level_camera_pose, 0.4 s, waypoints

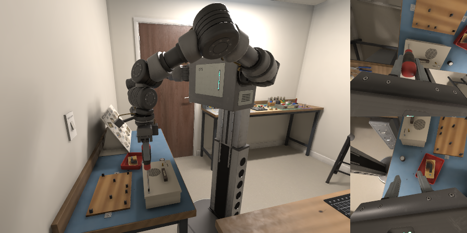R -197 306 928, 34 82 -45, -80 0 -60, 44. L -105 285 511, 1 100 0, -17 0 99, 29. Base. Camera 518, 0 27 96, 100 0 0
R451576482534582455420500440044 L474571378501600500483500599029 B500500500

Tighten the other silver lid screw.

L475564381501600500457500590001
